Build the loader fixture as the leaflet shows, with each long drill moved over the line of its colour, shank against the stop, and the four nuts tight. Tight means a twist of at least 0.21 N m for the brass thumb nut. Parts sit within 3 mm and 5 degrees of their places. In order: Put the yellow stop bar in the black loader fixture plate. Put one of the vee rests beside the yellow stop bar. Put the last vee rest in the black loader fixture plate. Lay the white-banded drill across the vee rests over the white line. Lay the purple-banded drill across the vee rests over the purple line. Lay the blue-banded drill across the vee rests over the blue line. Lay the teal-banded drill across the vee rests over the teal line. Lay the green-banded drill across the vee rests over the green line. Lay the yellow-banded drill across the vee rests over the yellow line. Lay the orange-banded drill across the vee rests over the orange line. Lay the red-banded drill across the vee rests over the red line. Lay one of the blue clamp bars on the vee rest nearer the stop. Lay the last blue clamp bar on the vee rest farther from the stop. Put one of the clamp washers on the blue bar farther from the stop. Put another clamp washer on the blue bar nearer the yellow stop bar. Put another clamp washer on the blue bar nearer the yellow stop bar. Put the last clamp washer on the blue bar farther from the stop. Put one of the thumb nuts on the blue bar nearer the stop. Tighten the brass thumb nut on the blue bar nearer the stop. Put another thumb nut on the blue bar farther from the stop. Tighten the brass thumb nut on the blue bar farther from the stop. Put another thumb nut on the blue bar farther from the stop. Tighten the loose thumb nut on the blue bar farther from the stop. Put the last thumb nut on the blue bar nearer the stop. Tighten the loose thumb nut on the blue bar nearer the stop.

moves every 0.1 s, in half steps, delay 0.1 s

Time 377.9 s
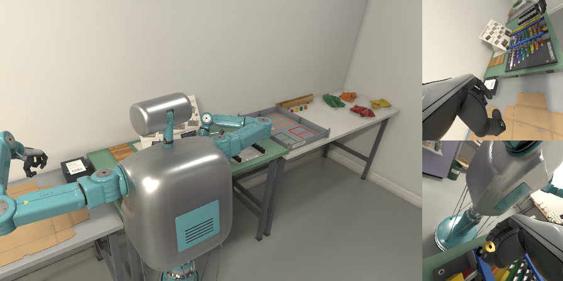C530 R494713569500600500458500409022t515528624i524565625m507565625e569663574 L334682494499600499482499402016t517475606i517431608m506457574e354658410

R500516500
R498514501
R500514500t500507498i499497499m499495498
R500512500t500508498
R500508500
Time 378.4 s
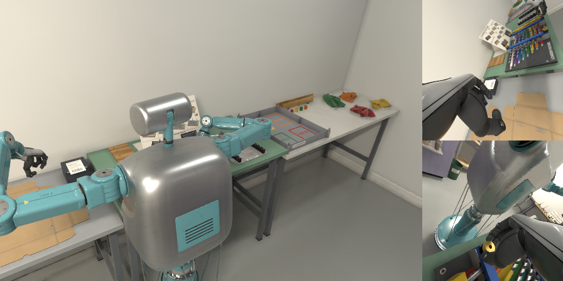C530 R494717569500600500458500409022t515528624i524564625m506565625e569664574 L334682494499600499482499402016t517475606i517431608m506457574e354658410

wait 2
Rt500504499i500499500m500498499
Rt499500500i500500501m500500501
Rt500499500i500501500m500501500
Rt500498500i500502500m500502500
Rt500498500i500502500m500502500
Rt500498500i500502500m500502500
Rt500499500i500502500m500502500
Ri500502500m500502500
R506500495
R514502485i500501500
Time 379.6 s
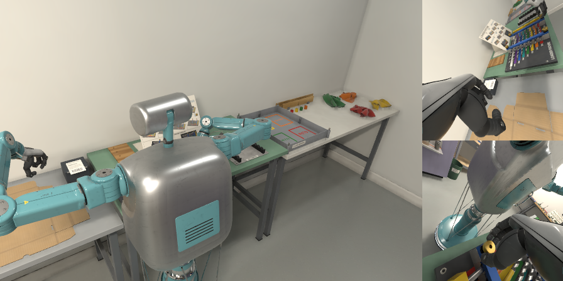C530 R494718569500600500458500409028t515525624i524568625m506568625e568664574 L334682494499600499482499402016t517475606i517431608m506457574e354658410

R525502492499498498500
R534500515499496498500
R509500535500496500500
R457502542500496500500
R429502522502496499500
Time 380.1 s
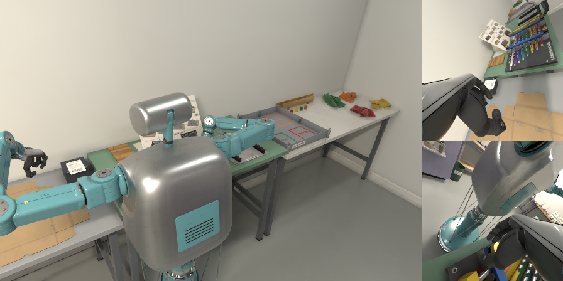C530 R499718570500600499460500408032t515525624i524569625m507575626e571663571 L334682494499600499482499402016t517475606i517431608m506457574e354658410

R437502483503496500500m499489498
R485502452501496502500i498492499m500496499
R545500445501496502500i499498500m500499500
R570500480500496500500m500501500
R562500523499494498500t509506500i500501500
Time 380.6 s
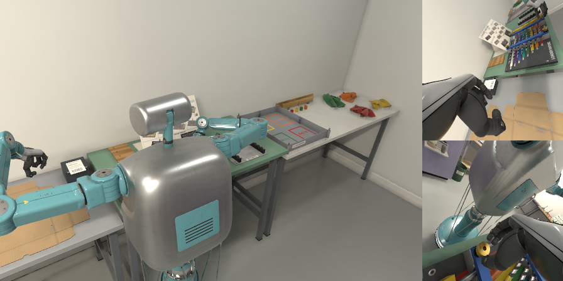C530 R492718566500600501464501407035t507518624i524568625m506568625e566665576 L334682494500600499482499402016t517475606i517431608m506457574e354658410

R512500550498494501500t507508500
R451500553499494498500t502502500e450512549
R425502520t500501500e433514558
R439502479503496500500m499490498
R489502451501496502500i498492499
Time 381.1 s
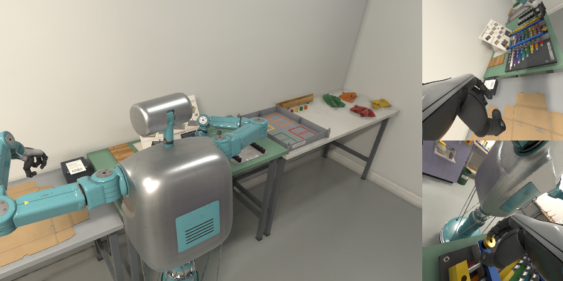C530 R491718572501600499469500405034t516525624i525576626m506572626e563665579 L334682493499600499482499402016t517475606i517431608m506457574e354658410

R552500450500496500500t499499500i500498500m500499500
R573500484500496500500
R560500527499494498500t509506500m500501500
R506500553500494500500t506508500
R445500550t501502500
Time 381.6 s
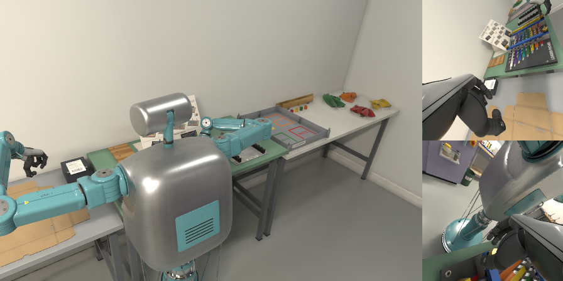C530 R499718567500600501473500404032t514522624i524569626m506569625e569664573 L334682494499600499482499402016t517475606i517431608m506457574e353658410

R422500514500496500500
R440502473503496500500m498489498
R494502450501496502500i498492499
R554500453500496500500i499498499m500499500
R573500490500496500500
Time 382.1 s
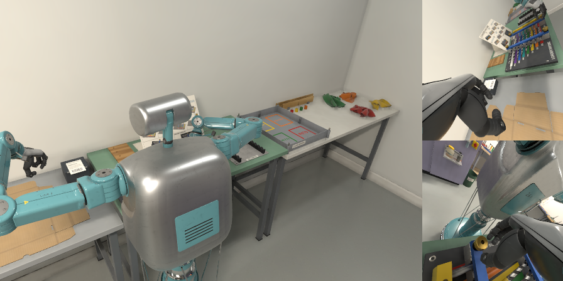C530 R489718567500600500478500403030t515524624i524570626m506569625e560667581 L334682494500600499482499402016t517475606i517431608m506457574e353658410

R557500533499494498500t509507500
R503500553t506508499
R443500544499494498500t502502499e440506550
R421502510500494500500t500501500e430510553
R443502470503496500500t499499500i500499500m498490498
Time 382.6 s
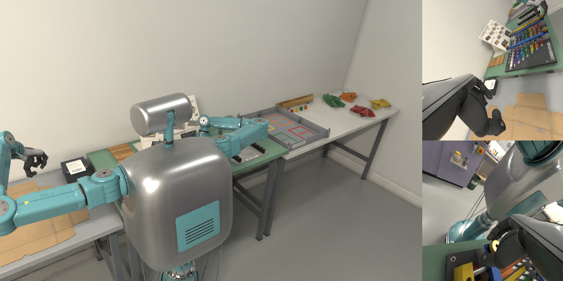C530 R495718571501600499482499402034t516525624i524571625m508578627e563666579 L334682493499600499482499402016t517475606i517431608m506457574e354658410

R498502449501498502500i498492499m500497499
R558500457501496502500i500498500
R574500497500496500500
R553500536499494498500t509507500
R499500554500494500500t506508500
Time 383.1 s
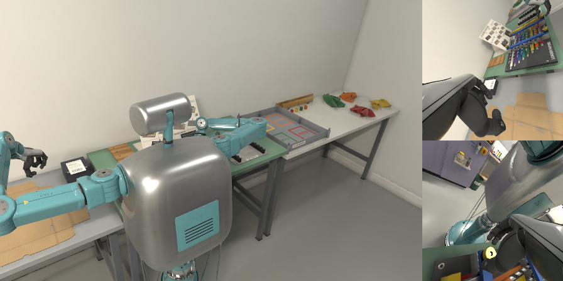C530 R497719566500600501486501401036t511518624i524569625m507569625e565665577 L334682494500600499482499402016t517475606i517431608m506457574e354658410

R440500541499494498500t501502500
R423500503500496500500m499497500
R445502463503498500500m498489498
R501502449501496502500i498492499
R559500462500494500500i499498500m500499500
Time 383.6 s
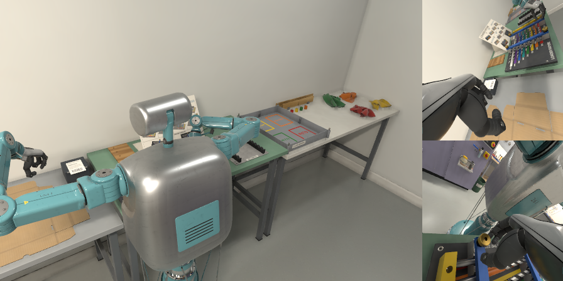C530 R488719569501600500491500400031t515525624i524571625m507570625e556668584 L334682494500600499482499402016t517475606i517431608m506457574e354658410

R574500502500496500500m500501500
R551500541499496498500t509507500
R496500554498496501500t507508499
R438502535500494500500t502502500e434508546
R424502497502494499500t499500500
